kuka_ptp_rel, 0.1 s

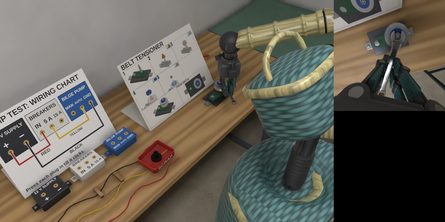R joints 149 62 27 120 -73 -73 68, 602 -418 934, -1 -1 -100, -46 -89 1, 13. Torso joints 556. Base. Camera -140 439 1874, 59 -42 -69, -63 -78 -6

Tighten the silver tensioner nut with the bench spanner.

PTP_REL {A1 -0.38, A2 -0.53, A3 0.32, A4 -0.26, A5 0.39, A6 0.15, A7 3.27}
GRIP(0.3)
SET_torso({t1 -1.8})
